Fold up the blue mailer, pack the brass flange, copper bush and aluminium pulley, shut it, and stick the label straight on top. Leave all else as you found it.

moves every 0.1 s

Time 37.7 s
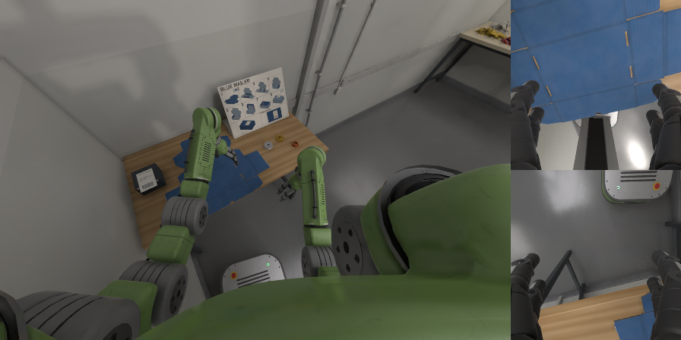C558 R547673332500600500403500474126t518426647i518574647m482574647r482426647e544626256 L461658362500600500597500526126t518574647i518426647m482426647r482574647e454611286 E485558

R500499499 L500499499
E510499
E535497
E565495
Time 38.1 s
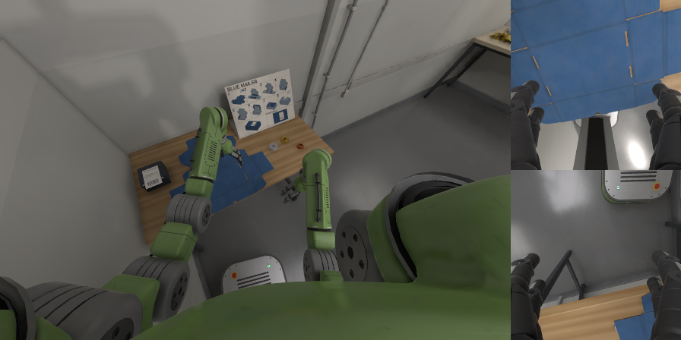C558 R554673328500600500402500481126t518426647i518574647m482574647r482426647e546626253 L471658364500600500598500519126t518574647i518426647m482426647r482574647e458610290 E489558

E584493
E582493
E558495
hold
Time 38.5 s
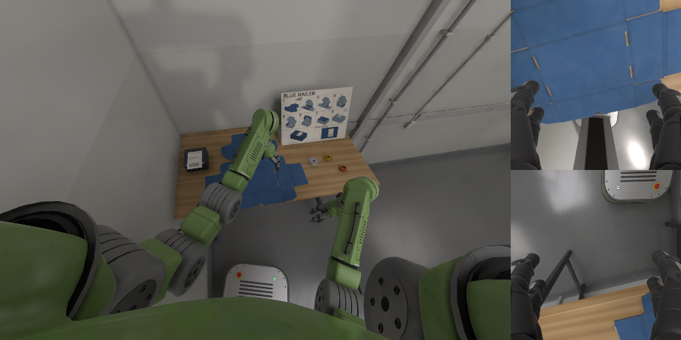C556 R580673307500600500401500513126t518426647i518574647m482574647r482426647e549626237 L512658366500600500599500487126t518574647i518426647m482426647r482574647e477611299 E507556

hold
hold
hold
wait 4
Re500508501
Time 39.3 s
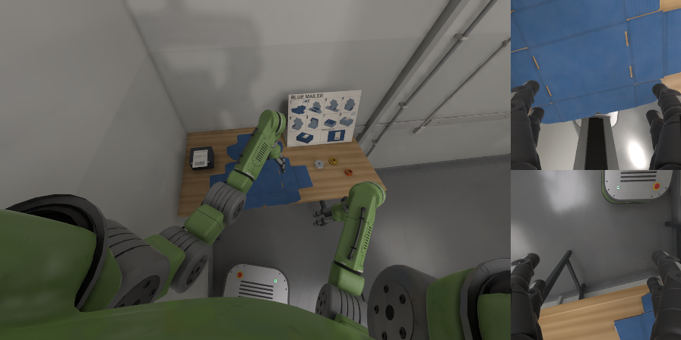C556 R582673305500600500401500515126t518426647i518574647m482574647r482426647e549626236 L515658366500600500599500485126t518574647i518426647m482426647r482574647e479611300 E508556

Re501510503 Le500499501
R499500499
hold
L499499499
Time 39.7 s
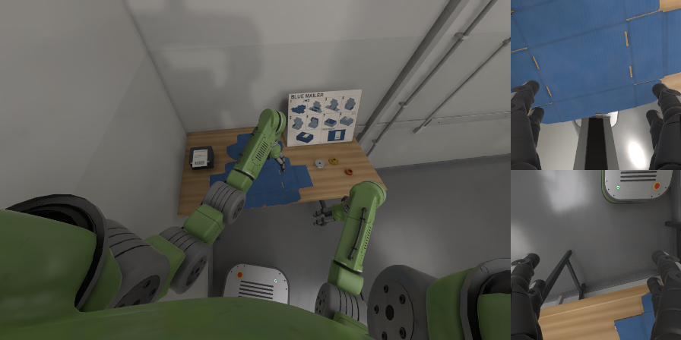C556 R582672304500600500401500515126t518426647i518574647m482574647r482426647e550628237 L515657366500600500599500485126t518574647i518426647m482426647r482574647e479610300 E508556

hold
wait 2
B499495505
B496485514
B494473524
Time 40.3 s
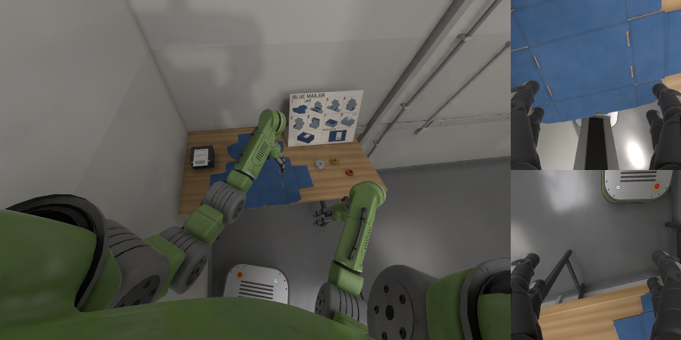C556 R583672304500600500401500515126t518426647i518574647m482574647r482426647e551628236 L516658366500600500599500485126t518574647i518426647m482426647r482574647e480610299 E508556

B492462533
B490453541
B489447546
B489444549
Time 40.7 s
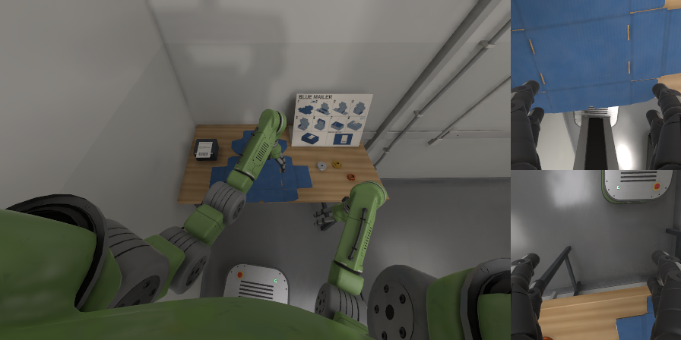C556 R582672304500600500401500515126t518426647i518574647m482574647r482426647e550628237 L516657366500600500599500485126t518574647i518426647m482426647r482574647e479610300 E508556

B489444550
B489446548
B490451544
B492458537
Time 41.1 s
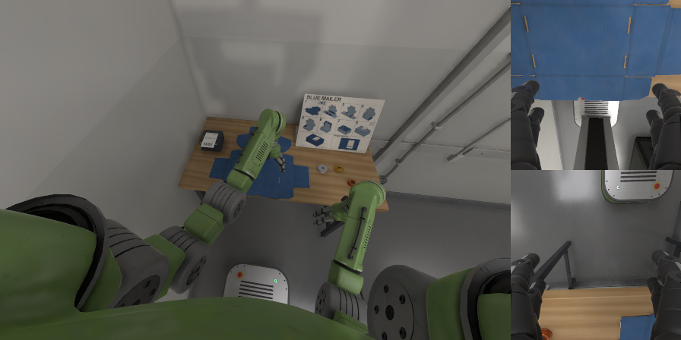C556 R582673305500600500401500515126t518426647i518574647m482574647r482426647e549628237 L515658366500600500599500485126t518574647i518426647m482426647r482574647e478610301 E508556

B494468528
B496480518
hold
hold
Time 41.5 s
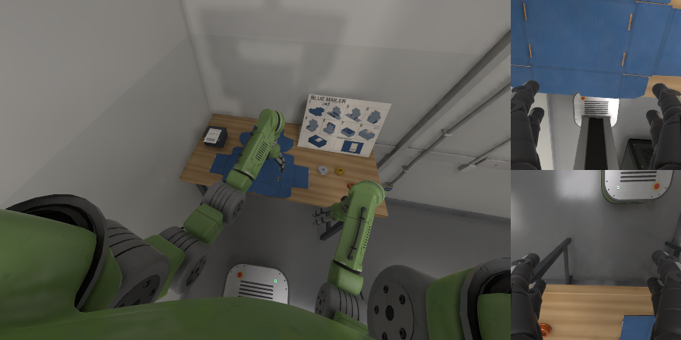C556 R580673305499600500401499515126t518426647i518574647m482574647r482426647e547628238 L514657367500600500599500485126t518574647i518426647m482426647r482574647e476610301 E508556

hold
hold
hold
hold
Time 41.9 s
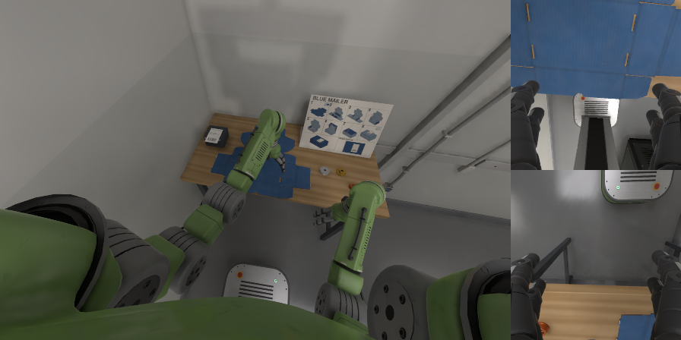C556 R582672304500600500401500515126t518426647i518574647m482574647r482426647e551628236 L516658366500600500599500485126t518574647i518426647m482426647r482574647e480610299 E508556

hold
hold
hold
hold
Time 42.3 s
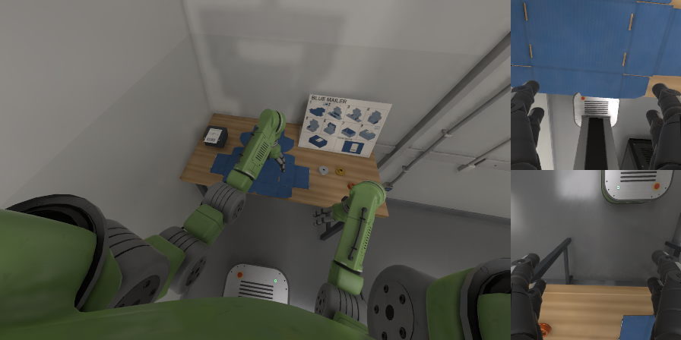C556 R582672305500600500401500515126t518426647i518574647m482574647r482426647e549628237 L515658366500600500599500485126t518574647i518426647m482426647r482574647e478610300 E508556

hold
L498499500501500500500
L495500503502501502500
L490501508504502504500
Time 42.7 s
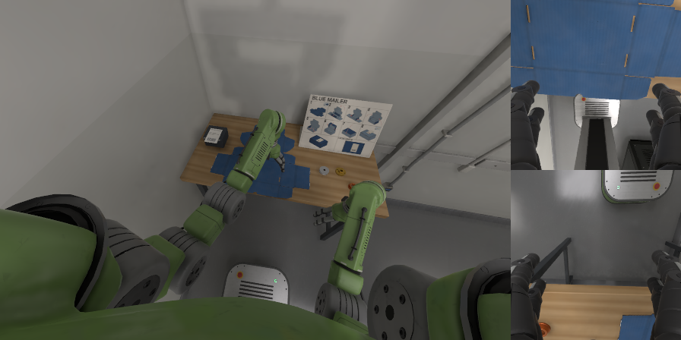C556 R582672304500600500401500515126t518426647i518574647m482574647r482426647e550628237 L515658367499600501599501484126t518574647i518426647m482426647r482574647e479610300 E508556

L485502514506503506500
L479502520508504508500
L474501525511505510500
L469500529513507513500
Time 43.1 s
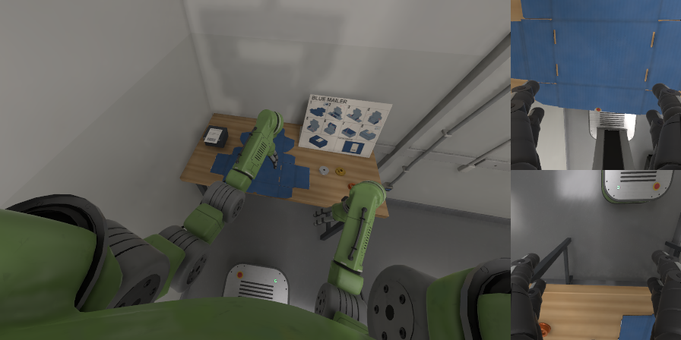C556 R582672304500600500401500515126t518426647i518574647m482574647r482426647e550628237 L506659376488599513597514480126t518574647i518426647m482426647r482574647e478611301 E508556

L465497533514508515500e497500502
L463492537515510518500e497499503
L461488540516511520500e497500503
L459485542517513523500e496503502
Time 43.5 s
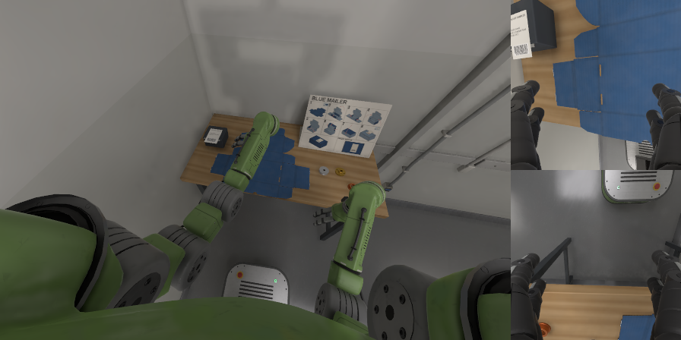C556 R582673304500600500401500515126t518426647i518574647m482574647r482426647e550628237 L491656392468588535587542473126t518574647i518426647m482426647r482574647e477611302 E508556

L460478544517515525500e495503501
L463472544517517527500e495503501
L468466544517518530500e495503501
L474463543516520532500e495503501
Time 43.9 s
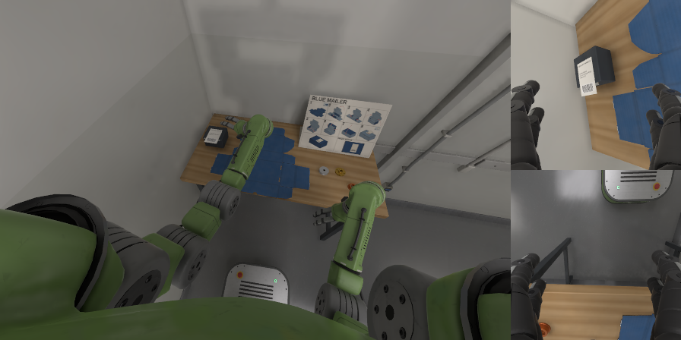C556 R582673304500600500401500515126t518426647i518574647m482574647r482426647e550628236 L475645412451561562557576469126t518574647i518426647m482426647r482574647e475612303 E508556

L483461541514522534500e494504501
L492460538513524535500e493504501
L503462535511525537500e493504501
L513467531510527538500e493504501
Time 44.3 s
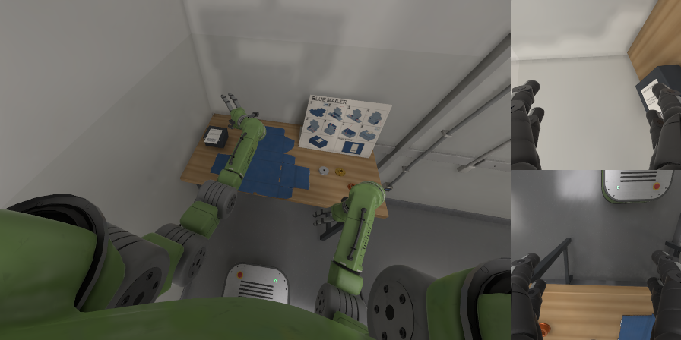C556 R582673304500600500401500515126t518426647i518574647m482574647r482426647e550628236 L472628430455523586503597475126t518574647i518426647m482426647r482574647e472613304 E508556

L523475526508528539500e492504501
L532485520505529540500e492504501
L539496514503529540500e492504501
L542509508500530540500
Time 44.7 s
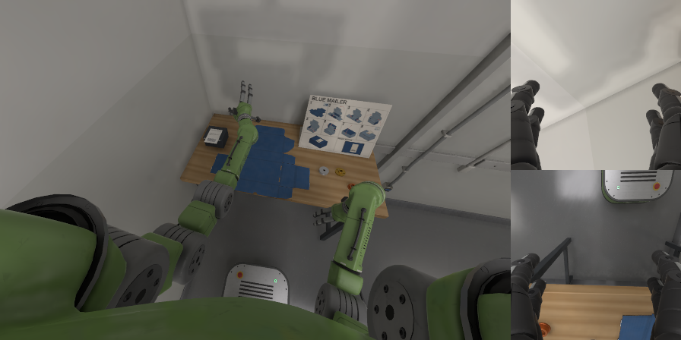C556 R582673304500600500401500515126t518426647i518574647m482574647r482426647e550628236 L483620439482500598450586491126t518574647i518426647m482426647r482574647e470614304 E508556

L543522501498530540500
L540528496497530537500
L531524493496529529500
L519514494494526521500e488497507
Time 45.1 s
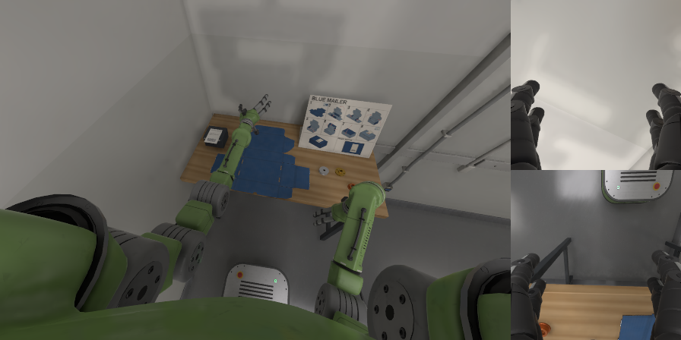C556 R582673304500600500401500515126t518426647i518574647m482574647r482426647e550628236 L501629440523504597414547519126t518574647i518426647m482426647r482574647e466614305 E508556

L506509494491521516500e488495508
L495512493487517515500e488494509
L486516491485513515500e488492509
L477522490483509516500e488492508
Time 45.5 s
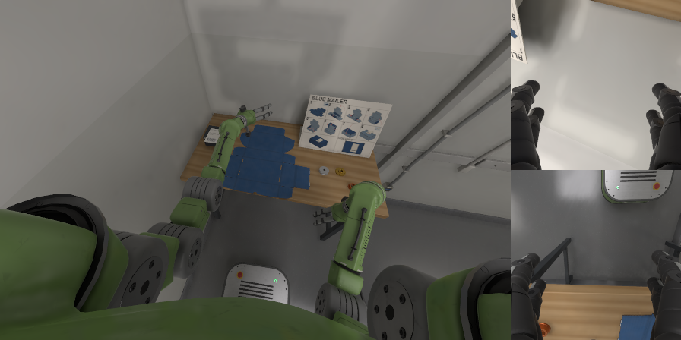C556 R582673304500600500401500515126t518426647i518574647m482574647r482426647e550628236 L503637437547529584413529539126t518574647i518426647m482426647r482574647e461612308 E508556

L469523489483506516500e489492508
L463522488482502516500e490493508
L459520488482499515500e491492507
L457518487483497515500e491492507
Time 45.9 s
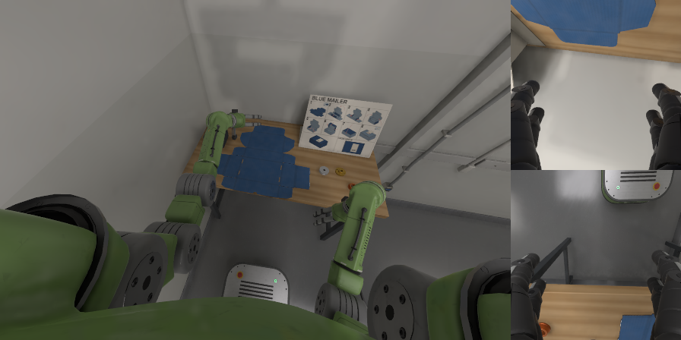C556 R582673304500600500401500515126t518426647i518574647m482574647r482426647e550628236 L488647432540558571409518537126t518574647i518426647m482426647r482574647e457610310 E508556

L457515486485496514500e492493506
L458512486486495513500e493494505
L461509487488494511500
L466506488490494509500
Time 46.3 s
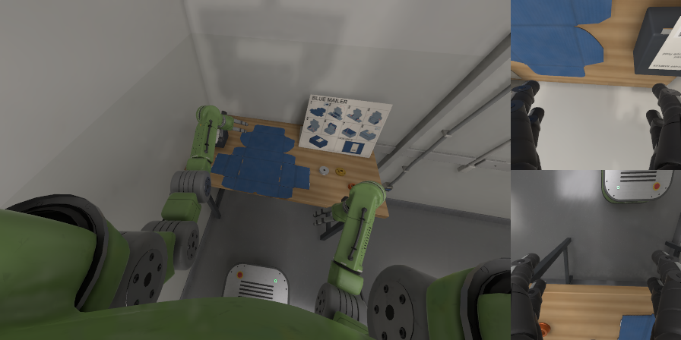C556 R582672304500600500401500515126t518426647i518574647m482574647r482426647e550628236 L470653427523576560404507528126t518574647i518426647m482426647r482574647e454608311 E508556

L472504489492495508500
L478502492494496506500
L485501494496497504500
L493499496498498503500
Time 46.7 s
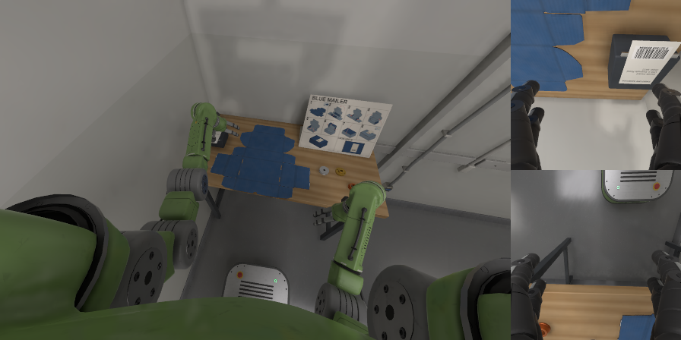C556 R582672304500600500401500515126t518426647i518574647m482574647r482426647e550628236 L460655423513583554402501522126t518574647i518426647m482426647r482574647e452606312 E508556

hold
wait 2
L500499499
hold
L500498498
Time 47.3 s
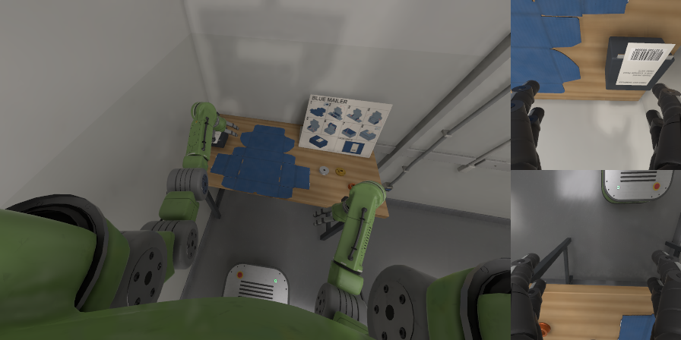C556 R582672304500600500401500515126t518426647i518574647m482574647r482426647e550628236 L459655423511584553402500521126t518574647i518426647m482426647r482574647e452606312 E508556

hold
hold
hold
R500477517503501500500t500504500i500496500m500496500r500504500 Lt500496500i500504500m500504500r500496500
